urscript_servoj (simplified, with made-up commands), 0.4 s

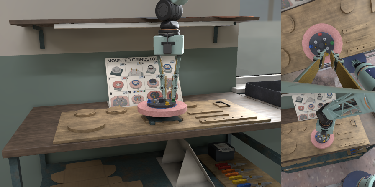R joints -36 24 118 0 37 62, 539 370 144, 0 0 -100, -44 -90 0, 21. Torso joints 25. Base. Camera -510 732 381, 95 -22 -21, -23 -97 -3
servoj([-0.6287, 0.4200, 2.0674, 0.0007, 0.6499, 1.0793])
rq_move(225)
set_torso([0.025])
set_base([0.000, 0.000, 0.0000])

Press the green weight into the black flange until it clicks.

servoj([-0.5511, 0.4416, 2.0576, 0.0052, 0.6457, 0.9977])
rq_move(252)
set_base([0.000, 0.000, -0.0005])
